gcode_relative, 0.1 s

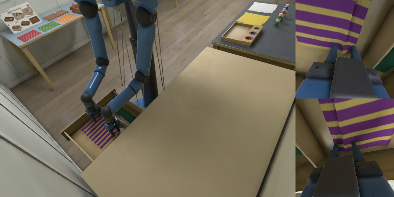R 451 -112 687, 3 -1 -100, 99 -15 3, 43. L 482 100 687, 4 -1 -100, -99 15 -4, 43. Base. Camera 824 732 1698, -52 -43 -74, -52 85 -13

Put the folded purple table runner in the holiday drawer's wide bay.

T1 G91 G1 X0.2 Y1.0 Z8.0 A0.0 B0.5 C0.0 S42.9
T2 G91 G1 X-0.6 Y-0.2 Z8.0 A0.2 B0.9 C0.1 S43.1
